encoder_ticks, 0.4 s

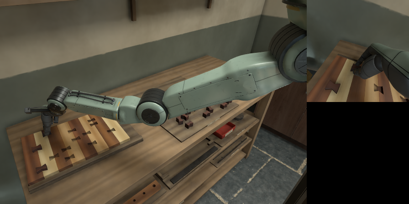R joints -30 53 41 -20 -57 60, 830 391 58, 12 31 -94, 95 -32 1, 0, tips 20 44 149, 21 72 151, 8 53 81, -13 50 72. Torso joints 576. Base. Camera 38 557 649, 56 -61 -56, -74 -67 0
1710,2655,2514,1825,1400,2727,0,20,44,149,21,72,151,8,53,81,-13,50,72,576,0,0,2048

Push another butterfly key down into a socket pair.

1711,2649,2534,1830,1394,2724,0,21,47,148,22,68,150,8,53,81,-13,50,72,576,0,0,2048
